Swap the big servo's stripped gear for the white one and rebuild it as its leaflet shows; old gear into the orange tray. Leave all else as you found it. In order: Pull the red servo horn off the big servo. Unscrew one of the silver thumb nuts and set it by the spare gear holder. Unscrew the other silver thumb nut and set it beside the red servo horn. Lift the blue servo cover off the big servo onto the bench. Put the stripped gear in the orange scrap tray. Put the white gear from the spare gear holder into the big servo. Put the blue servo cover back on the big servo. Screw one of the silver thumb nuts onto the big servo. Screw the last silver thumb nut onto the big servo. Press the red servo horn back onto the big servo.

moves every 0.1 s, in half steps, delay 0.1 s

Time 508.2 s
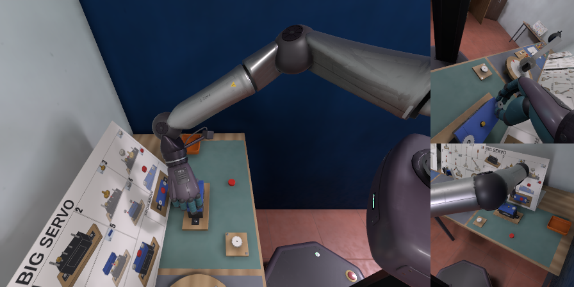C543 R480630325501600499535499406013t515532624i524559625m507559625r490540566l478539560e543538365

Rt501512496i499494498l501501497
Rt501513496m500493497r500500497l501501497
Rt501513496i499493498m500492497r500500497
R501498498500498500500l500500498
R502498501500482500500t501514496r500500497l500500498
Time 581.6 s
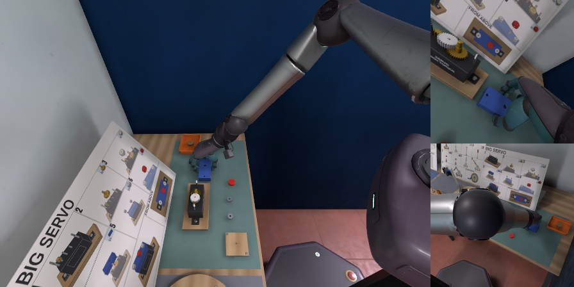C543 R485649374499600500400499501044t515516624i524575625m507574626r490540566l478539560e567528377

Rt502524495i499490498m499492497
R501496498r500500497l501501497
R501488498i499488498m500489497r500500497
R501476498l500500498
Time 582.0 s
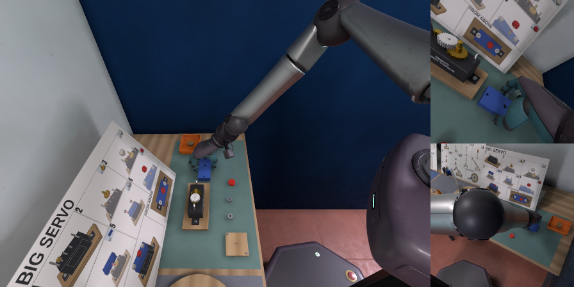C543 R485649374499600500400499501041t515519624i523574625m506574625r490540563l479540557e567528377

R501458498r500500497l500500498
R501442498
R499416497r500501497l500501498
R500398489
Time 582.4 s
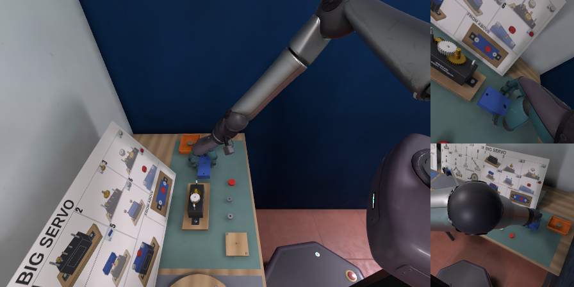C543 R485643374499600500400499501041t515518624i523574625m506574625r490540560l479540555e568522376

R497390471t501522495r500501498l500501498
R496396448
R491418420
R489440399r500501499l500501498
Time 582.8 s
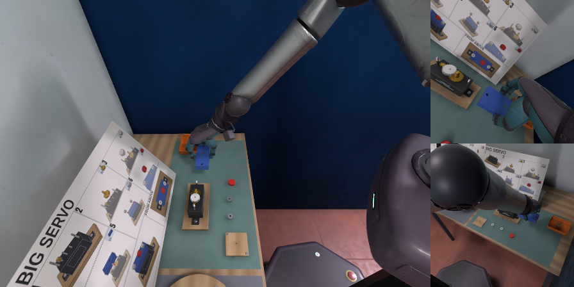C543 R485626370499600500400499501041t515518624i523574625m506574625r490541558l478541553e567505371

R486468385498502499500
R486490381
R487512383r499501499e455510483
R489526395e456526492
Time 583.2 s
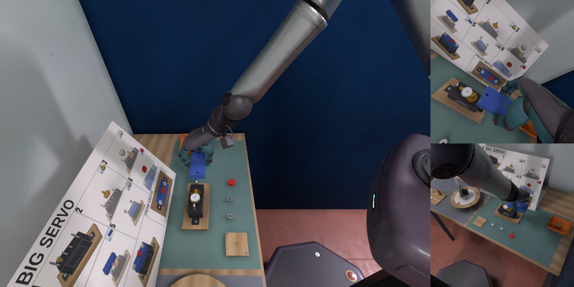C543 R482619352499600500400499502041t515518624i523574625m506574625r490542557l478542551e562496363

R492536423
R496536453
R499526478
hold
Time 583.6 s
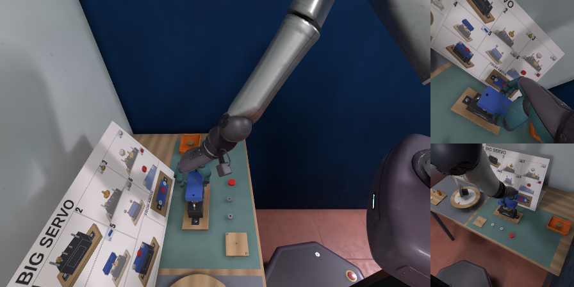C543 R480624337500600500400500502041t515518624i523574625m506574625r490543556l478542551e556501363

hold
hold
R502502501
R500506500
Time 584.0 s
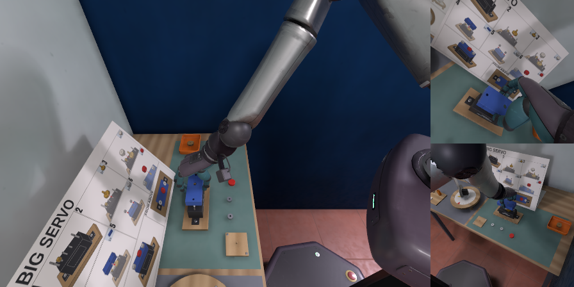C543 R480626336500600500400500502041t515518624i523574625m506574625r490543556l478542551e555503363

R500510500
R500510500
R502510501
R502510501
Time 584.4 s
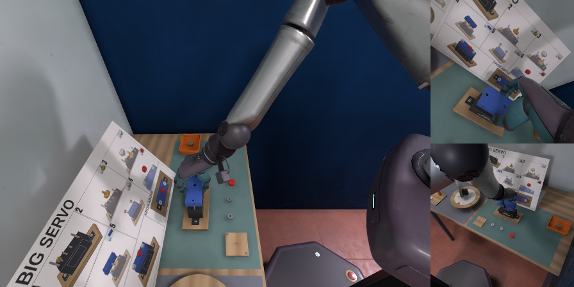C543 R480628336500600500400500502041t515518624i523574625m506574625r490543556l478542551e554505364

R502508501
hold
hold
hold
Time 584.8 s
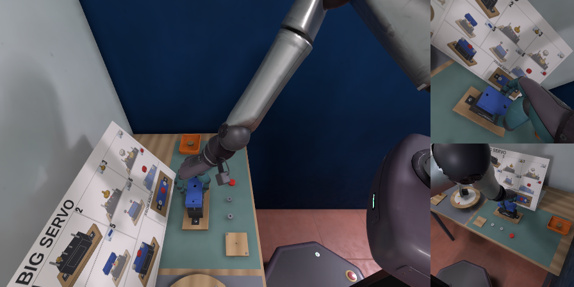C543 R480629336500600500400500502041t515518624i523574625m506574625r490543556l478542551e554507365

R503508499
R503518499
R503526499
R502528501
R502524501
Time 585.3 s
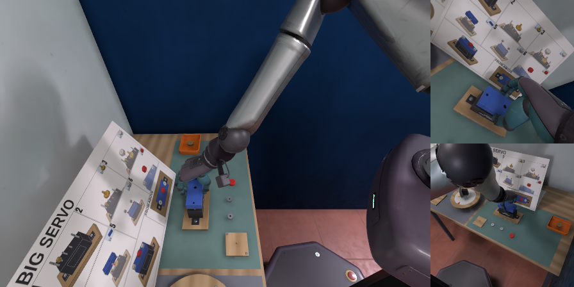C543 R480632336500600500400500502041t515518624i523574625m506574625r490543556l478542551e554509365

R503520499
R503512499
hold
hold
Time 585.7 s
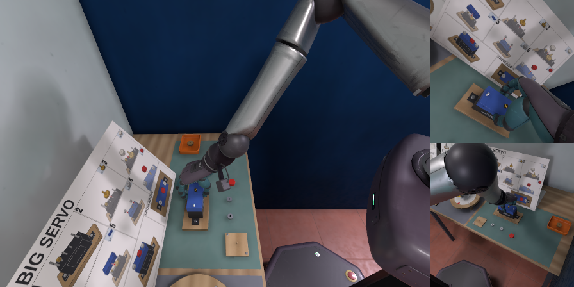C543 R480635336500600500400500502041t515518624i523574625m506574625r490543556l478542551e553513367

Rt501516497i499491498m500492498
Rt500506499i500497499m500497499
Rt500499500i500501500m500501500
Rt500497500i500503500m500503500
Rt500495500i500505500m500505500
Rt500492500i500509500m500509500r500500503l500498504
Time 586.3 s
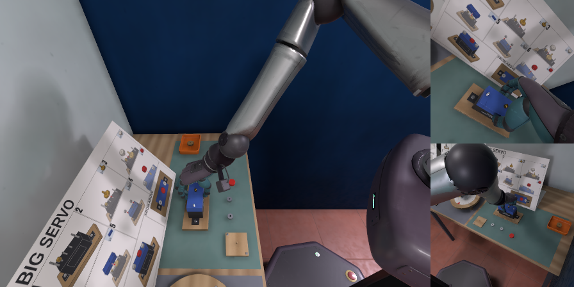C543 R480636336500600500400500502046t515516624i523576625m507576625r490543556l478542551e553513367

Rt500494500i500507500m500507500r500499504l500499503
Rt500497500i500504500r500498507l501498506
Rr500499504l501500503
Rr500501503l500500503
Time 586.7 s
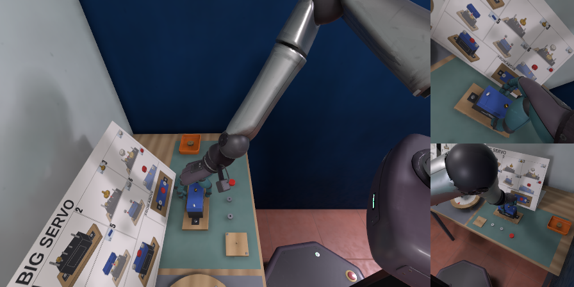C543 R480636336500600500400500502059t514509624i523583625m507584625r490541561l478540555e553514367

Rt501501500r500500502l500500502
Rr500500502
hold
R503486499502498501500r500500501l501500501
R503470499502494501500r500499501
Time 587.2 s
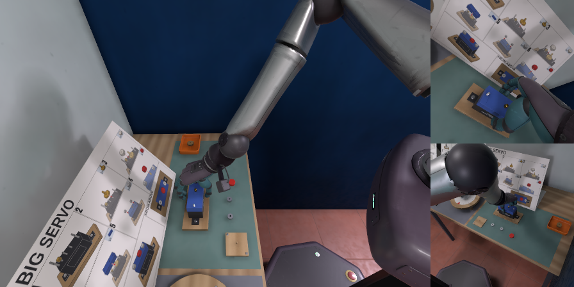C543 R480636336500600500400500502059t515510624i523583625m507584625r490541564l478540558e553513367

R511448496500478500500
R523434492500460500500r500499501l500499501
R552434481500438500500
R581444469500424500500
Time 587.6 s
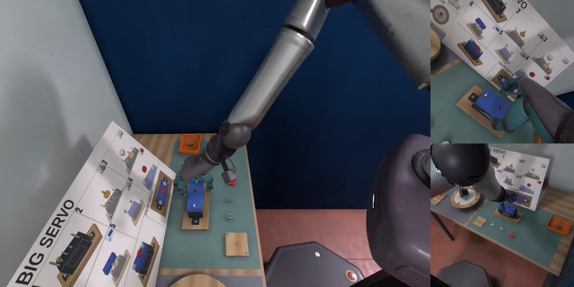C543 R482627335499600500401499487058t515510624i523583625m507584625r490540566l479539559e556506365

R602470459498418499500
R610498456498418499500
R602538459498414499500
R584570466498412499500
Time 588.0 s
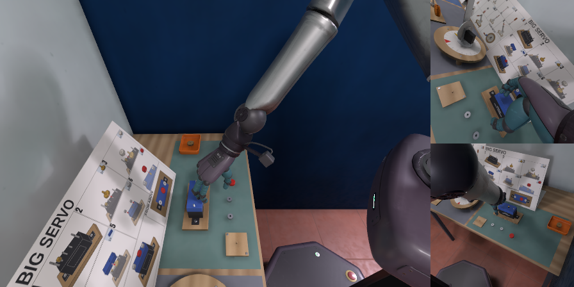C543 R498623329499600500417500444058t515510624i523583625m507584625r490540566l478539560e568501369

R558596477498416499500e477590527
R534604486500424500500e456596516
R517590492500442500500
R509568495500458500500
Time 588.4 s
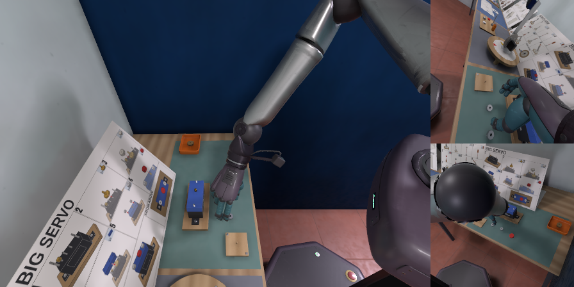C543 R507638325499600500453499412058t515510624i523583625m507584625r490540566l478539560e567515374

R503538497
R503518499500490500500
hold
hold
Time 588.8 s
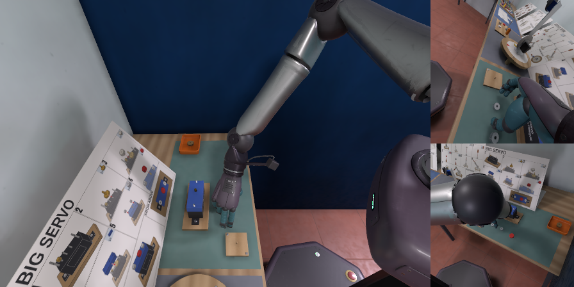C543 R508645325500600499465499406058t515510624i523583625m507584625r490540566l478539560e563523374

hold
Rt500507500i500494500m500494500
R500500500t500513500i500488500m500488500
R500502500i500488500m500488500
R500504500t500510500i500489500m500488500
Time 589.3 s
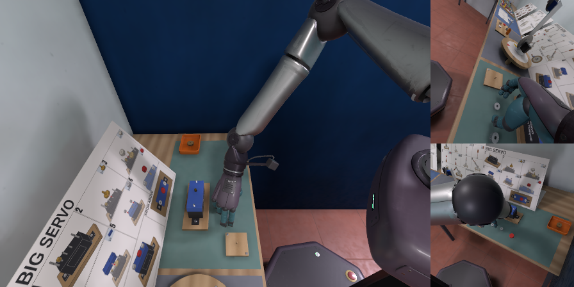C543 R508645325500600499465499406042t515518624i523575625m507576625r490540566l478539560e563524374

Rt500501500i500499500m500499500
R500502500t500508498i500496499m499496498r500501498l501501498
R500502500t500503500i500498500m500498500r500501500l501500500
R500504500i500497500r500500501
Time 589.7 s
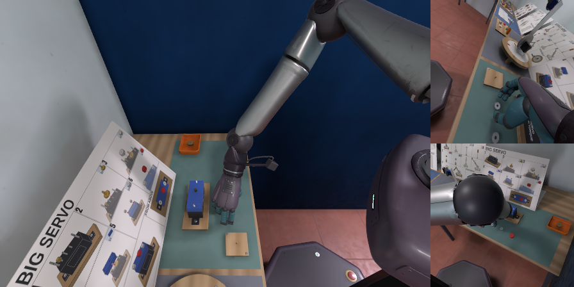C543 R508646325500600499465499406028t515526623i523569625m506569624r490540565l479539559e562524374

R500508500t500503500i500498500m500498500r500500501
R501510498t500499500i500501500m499500500
R501516498t500507499i500497500m500496499r500500499l500500499
R501518498t500498500i500501500m500501500r500499500l500501500
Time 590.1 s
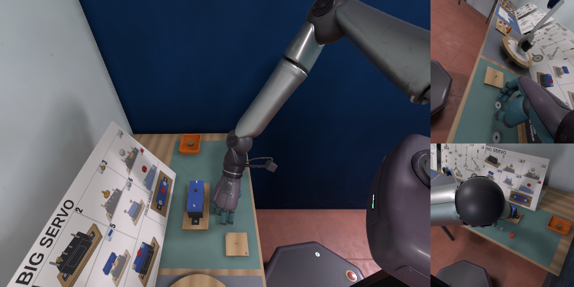C543 R507648325500600499465499406024t515528624i523567625m506567625r490540566l479539559e562525375

R502514501t500506499i500497499m500497499r500500499l500500499
R502508501t500496501i500501500m500502501r500500501l500500501
hold
hold
R503500499t500501501i500497500m500496500
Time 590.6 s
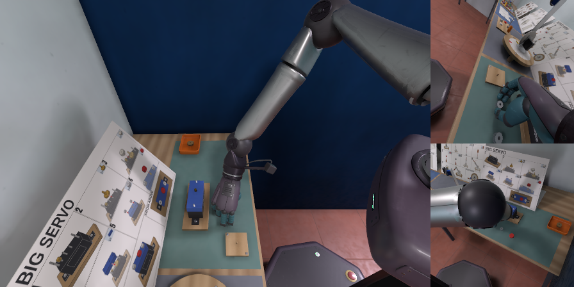C543 R507650325500600499465499406021t515531624i523566625m506566625r490540566l479539560e562528375

R502498501
Rt500502501i500496500m500495500
Rt500504500i500496500m500495500
R501500498t500504500m500495500
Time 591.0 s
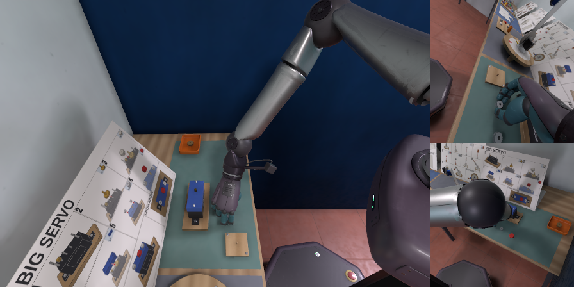C543 R507649325500600500465500406015t515532625i523563625m506562625r490540566l479539560e562527375

Rt499505500i500496500m500495500
Rt499500500i500496501m500500499
Rt500503499i500500501m500499499
Rt500510497i499498499m500496498r500500499l500500499
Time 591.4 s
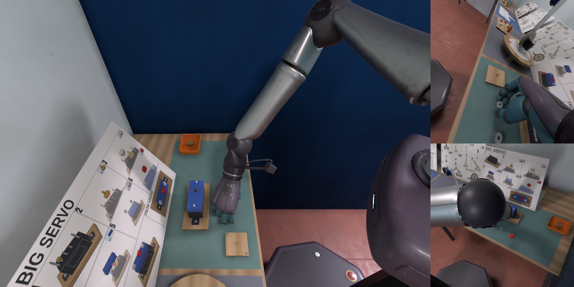C543 R507649325500600500465500406013t515532625i524560626m506559625r490540566l479539560e562527375

R502500501t501518494i499495497m500492497r500500497l500500497
R503488499500496500500t502522492i498491496m499489496l501500497
R501474498500490500500r500500497
R501444498500474500500r500500497l501501497
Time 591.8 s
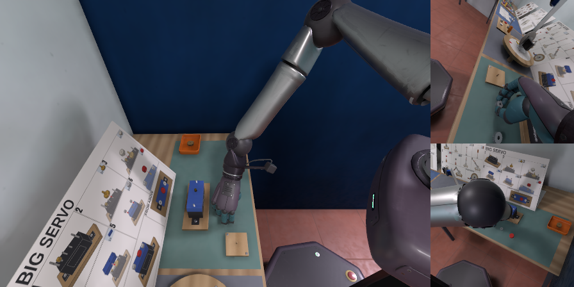C543 R508649325500600500466500406009t516535624i523560625m506559625r490540564l479539557e562527375

R498420499500456500500
R487394501500430500500t501519493m500490495r500500497
R470384500500412500500r500500497l500500498
R436396501500400500500
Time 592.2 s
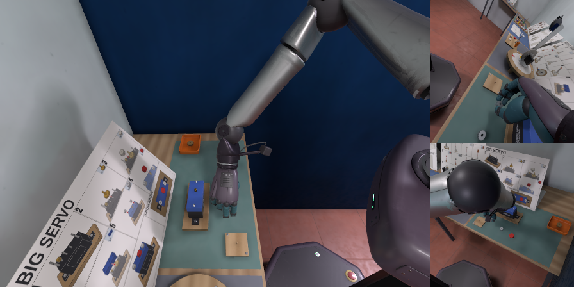C543 R506635325499600499494499400009t516535624i523560625m505558625r490540561l479540555e560518372

R409420500501396498500i499490496r500501497l500500498
R387456499501398498500
R382488497501406498500
R405516498501422498500i498492497r500501499l500501499
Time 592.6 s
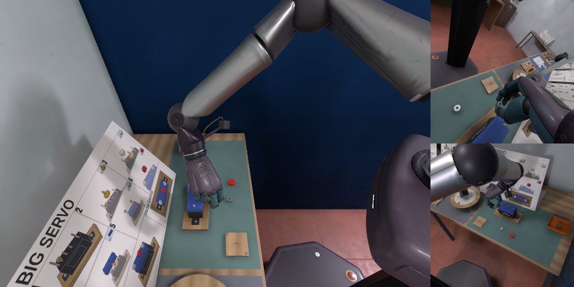C543 R491623326500600499551500414009t516535624i524559625m505558625r490541558l479540552e545516362

R435528498501440498500
R470526500501464498500
R489514500500482500500i499491497r499501499l500501499
hold
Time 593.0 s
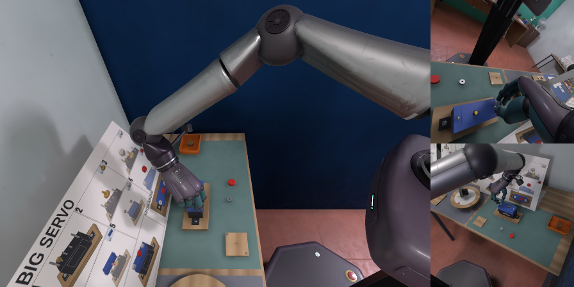C543 R480627325501600499576499435009t516535624i523560625m505558625r490541557l478541552e530527350

hold
hold
R500502500
R500504500
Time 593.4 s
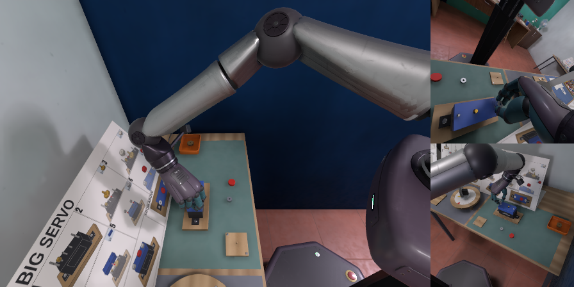C543 R480627325501600499577499436008t516535624i524559625m505558625r490542556l478542551e529528350

R500508500
R502508501
R502508501
R502508501
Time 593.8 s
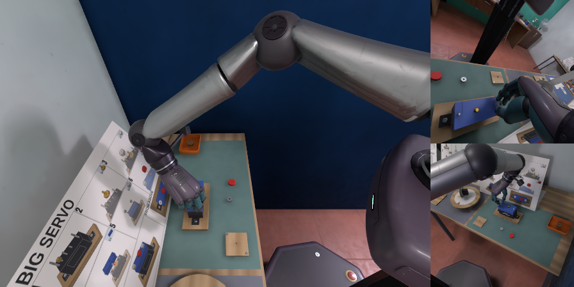C543 R480628325501600499577499436008t516535624i524559625m505558625r490542556l478542551e529529349

R502510501
R503510499
hold
R503502499t499519494r500501500
